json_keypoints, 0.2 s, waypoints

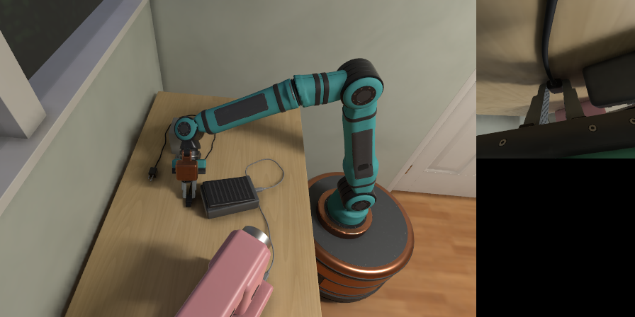R 762 203 19, -5 71 -71, -100 -6 0, 21. Base. Camera 624 782 879, -2 -66 -75, -100 -4 6
{"arm": {"points": [767.5, 117.9, 103.6, 782.4, 203.9, 18.8, 741.7, 201.3, 18.8]}, "base": [0.0, 0.0, 0.000]}

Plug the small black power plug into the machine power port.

{"arm": {"points": [768.3, 121.5, 127.4, 773.3, 203.8, 39.7, 752.5, 202.5, 39.7]}, "base": [0.2, 0.0, 0.000]}
